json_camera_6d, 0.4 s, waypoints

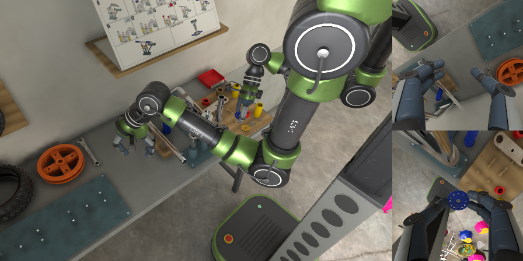R 170 -60 1077, -12 63 77, 16 -75 64, 34, tips 0 -26 145, 12 26 147, -12 25 147. L -186 64 883, -4 64 77, -100 3 -7, 49, tips 0 34 146, 12 -32 147, -12 -32 146. Base. Camera 960, 4 -64 -77
{"right": {"position": [0.170, -0.060, 1.077], "rotation": [-0.980, -0.200, 0.010, 0.160, -0.751, 0.641], "gripper": 0.034, "thumb": [0.000, -0.026, 0.145], "index": [0.012, 0.026, 0.147], "middle": [-0.012, 0.025, 0.147]}, "left": {"position": [-0.186, 0.064, 0.883], "rotation": [0.067, 0.770, -0.634, -0.997, 0.028, -0.072], "gripper": 0.049, "thumb": [0.000, 0.034, 0.146], "index": [0.012, -0.032, 0.147], "middle": [-0.012, -0.032, 0.146]}, "base": [0.000, 0.000, 0.000]}

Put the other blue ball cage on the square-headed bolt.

{"right": {"position": [0.109, -0.055, 0.976], "rotation": [-0.986, -0.161, -0.034, 0.103, -0.767, 0.633], "gripper": 0.020, "thumb": [0.000, -0.018, 0.143], "index": [0.012, 0.018, 0.145], "middle": [-0.012, 0.020, 0.146]}, "left": {"position": [-0.186, 0.065, 0.883], "rotation": [0.067, 0.771, -0.634, -0.997, 0.028, -0.072], "gripper": 0.049, "thumb": [0.000, 0.034, 0.146], "index": [0.012, -0.033, 0.147], "middle": [-0.012, -0.033, 0.146]}, "base": [0.000, 0.000, 0.000]}
